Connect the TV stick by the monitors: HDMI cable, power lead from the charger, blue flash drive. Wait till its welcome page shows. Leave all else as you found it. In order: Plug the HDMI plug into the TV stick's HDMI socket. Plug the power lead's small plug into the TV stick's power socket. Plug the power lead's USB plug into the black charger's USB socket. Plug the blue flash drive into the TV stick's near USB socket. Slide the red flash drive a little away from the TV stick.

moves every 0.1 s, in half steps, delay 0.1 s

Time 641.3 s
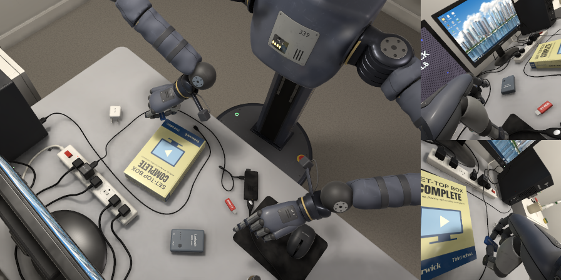C561 R480732395489598518405495470005t517532607i518560608m506545563r490543556l478541551e454650441 L546725311467595499589531533071t515512623i515396624m506457574r490460566l479461559e661666325

L513536528511514476500e488520496
L510530534513518480500e488518496
L509526537514520484500e488514496
L510520539515522486500e491514496
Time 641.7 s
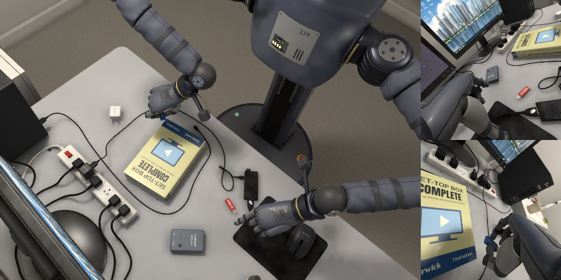C561 R480732395489598518405495470005t517532607i518560608m506545563r490543556l478541551e454650440 L549734319485598512597512523071t515512623i515396624m506457574r490460566l479461559e657671324

L508514540515522490500e492516498
L507508541515522493500e493518500
L506504539514520496500e493516500
L505500535513518499500e496512500
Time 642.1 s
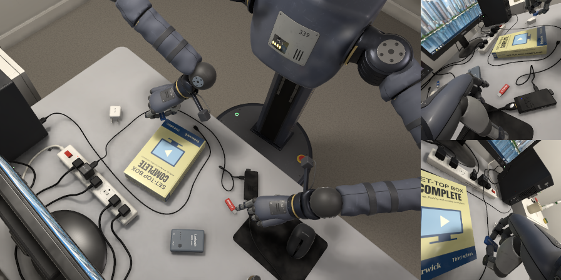C561 R480732395489598518405495470005t517532607i518560608m506545563r490543556l478541551e454650441 L551736328494597524600504507071t515512623i515396624m506457574r490460566l479461559e656675323

L502498529512516500500e496512500
L502498525512514500500
L503498519510512501500
L502496515506510501500
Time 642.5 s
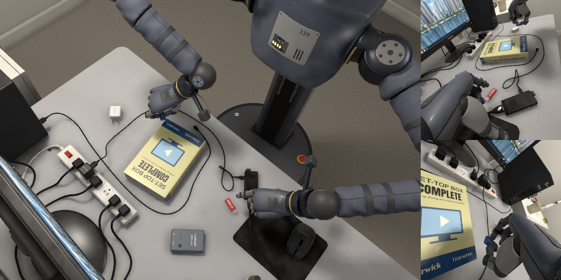C561 R480732395489598518405495470005t517532607i518560608m506545563r490543556l478541551e454650440 L552736334497594533600504497071t515512623i515396624m506457574r490460566l479461559e655677323

L502498511503506501500
L500500504503502501500
hold
L500500500
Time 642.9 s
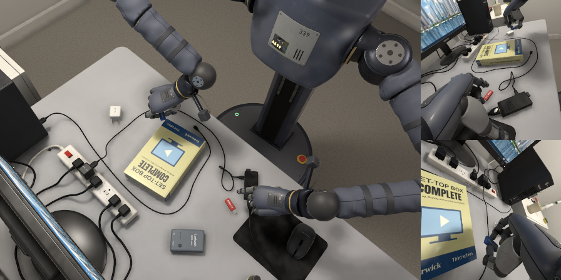C561 R480732395489598518405495470005t517532607i518560608m506545563r490543556l478541551e454650440 L552735335497594535600505494071t515512623i515396624m506457574r490460566l479461559e655677323

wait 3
R501500502500498500500
R506504501500494500500
R513506499500488500500
R521510499500480500500
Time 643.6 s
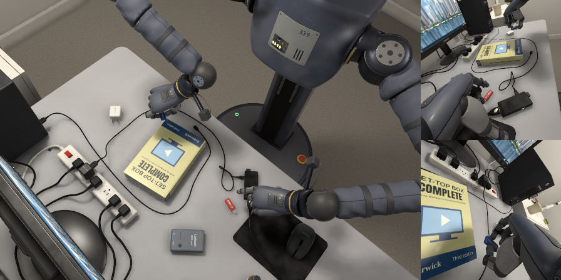C561 R480732395489598518405495468005t517532607i518560608m506545563r490543556l478541551e454650440 L552735335497594535600505494071t515512623i515396624m506457574r490460566l479461559e655677323

R529512501500474500500
R536514501502466499500e500518496
R543516501503460501500e499526494
R548516501501452502500e500524493
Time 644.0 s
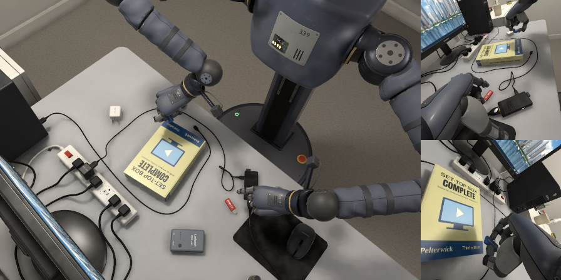C561 R486734395486598516413495450005t517532607i518560608m506545563r490543556l478541551e454652439 L552735335497594535600505494071t515512623i515396624m506457574r490460566l479461559e655677323

R552514500500446500500e499520498
R555512501500440500500e496528509
R557512500502434499500i502492495e494534520
R554512492502434499500t500505498i502491495e491534527 Le500500500
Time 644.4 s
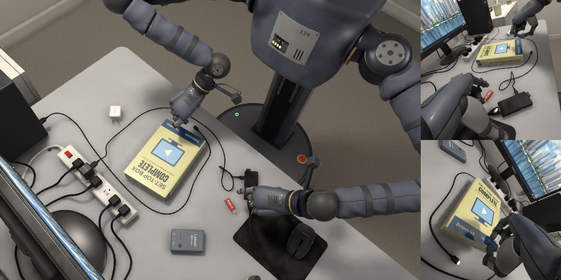C561 R497738395479597510440495420005t517532607i518560608m506545563r490543556l478541551e454658438 L552735335497594535600505494071t515512623i515396624m506457574r490460566l479461559e655677323

R548512486502436499500t500506497i502490494e492536533
R545512486502438499500t500507496i502489493e491538541
R544508487500438500500t500509496i502488493e488534548
R541504491500436500500t501510495i503487492e490528551
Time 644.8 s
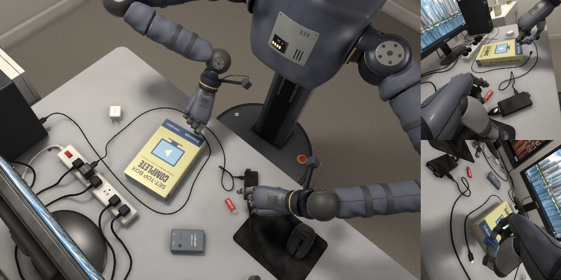C561 R509741392477597500491497400005t517532607i518560608m506545563r490543556l478541551e452667447 L552735335497594535600505494071t515512623i515396624m506457574r490460566l479461559e655677323

R543498494499436498500e494526551
R546492497499438498500e494522546
R548488501497438499500i497488493e496516535
R549484502498438501500e498512523
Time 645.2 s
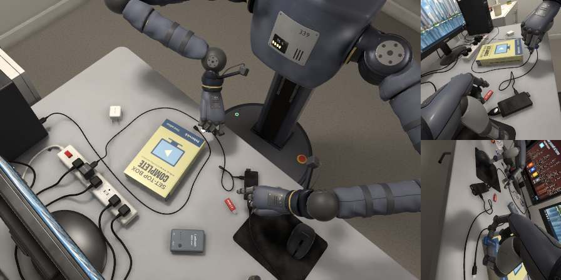C561 R518740390478597490532497405005t517532607i525558608m506545563r490543556l478541551e451671454 L552735335497594535600505494071t515512623i515396624m506457574r490460566l479461559e655677323

R547486499498440501500e500506507
R544488491498442501500e503502489
R543490485500446500500e502494473
R542490483500450500500t502509495i499488493e502492466
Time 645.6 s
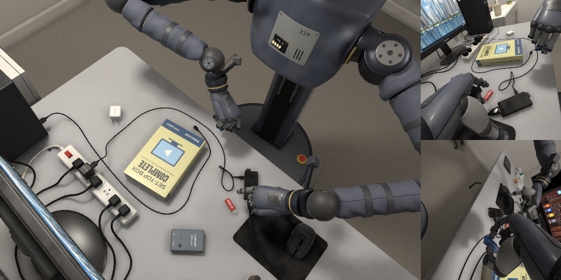C561 R530737389485597479574497433005t517532607i521559608m506545563r490543556l478541551e451673453 L552735335497594535600505494071t515512623i515396624m506457574r490460566l479461559e655677323

R540488484498454501500t502505497i499492495e506494461
R538488486498456501500t501503498i499493496e508496460
R535488485499458498500i501494496e511492458
R534486483499462498500e511492458
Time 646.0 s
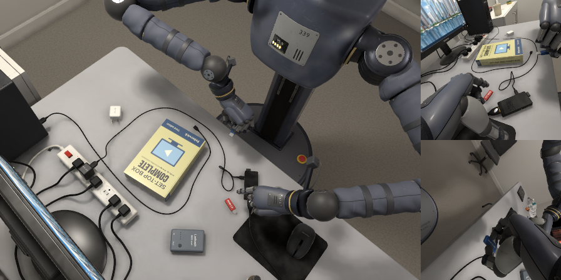C561 R539734386493596475593497463006t519532607i518559608m506545563r490543556l478541551e453671444 L552735335497594535600505494071t515512623i515396624m506457574r490460566l479461559e655677323

R533486484500466500500e513494457
R533486484498468501500e514498458
R531486485498470501500e517500459
R529486486500472500500
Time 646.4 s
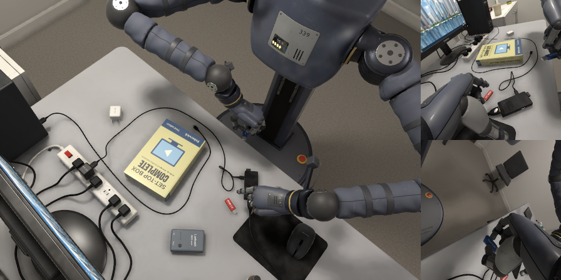C561 R546732382499596473599497485006t519532607i518559608m506545563r490543556l478541551e455670437 L552735335497594535600505494071t515512623i515396624m506457574r490460566l479461559e655677323

R526484486500474500500
R525486487500478500500
R521488489500482500500
R516490492499486498500
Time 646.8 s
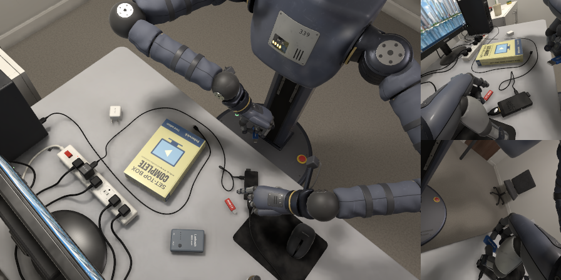C561 R553728379505596474600497506006t519532607i518559608m506545563r490543556l478541551e460669427 L552735335497594535600505494071t515512623i515396624m506457574r490460566l479461559e655677323

R510492494499490498500
R507494496
hold
R500500500498500501500
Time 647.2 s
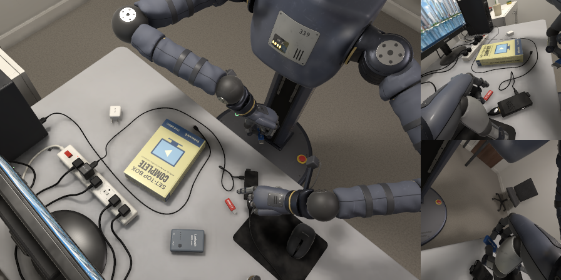C561 R555727378507596473599496512006t519532607i518559608m506545563r490543556l478541551e461669425 L552735335497594535600505494071t515512623i515396624m506457574r490460566l479461559e655677323

hold
Rt498504497i501494497
hold
hold
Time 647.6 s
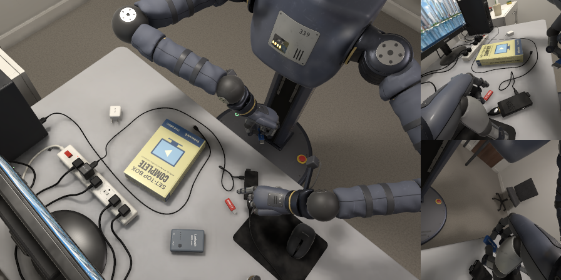C561 R555727378507596473599497512006t519532607i518559608m506545563r490543556l478541551e461669425 L552735335497594535600505494071t515512623i515396624m506457574r490460566l479461559e655677323

hold
hold
hold
hold
hold
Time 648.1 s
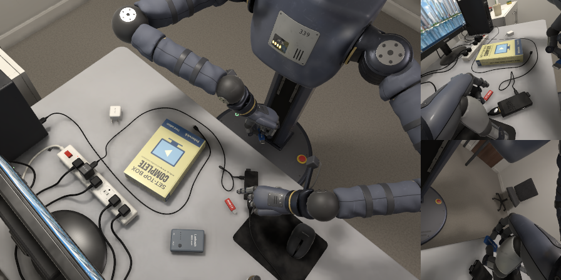C561 R555727378507596473599497512006t518532607i518560608m506545563r490543556l478541551e461669425 L552735335497594535600505494071t515512623i515396624m506457574r490460566l479461559e655677323

hold
hold
hold
hold
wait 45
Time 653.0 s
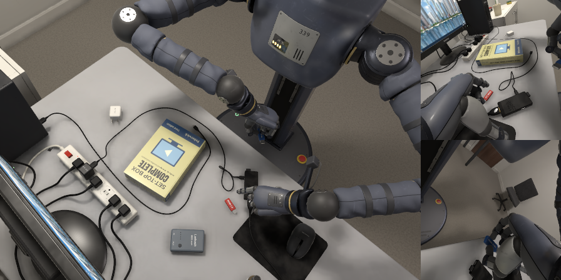C561 R555727378507596473599497512006t518532607i518560608m506545563r490543556l478541551e461669425 L552735335497594535600505494071t515512623i515396624m506457574r490460566l479461559e655677323

hold
hold
hold
hold
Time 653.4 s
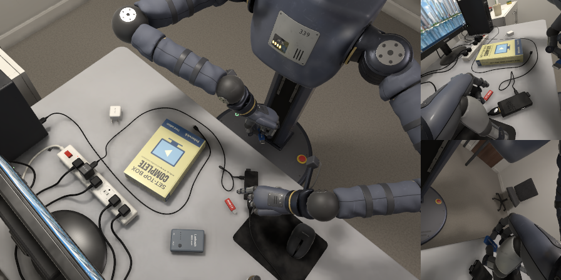C561 R555727378507596473599497512006t518532607i518560608m506545563r490543556l478541551e461669425 L552735335497594535600505494071t515512623i515396624m506457574r490460566l479461559e655677323

hold
hold
hold
hold
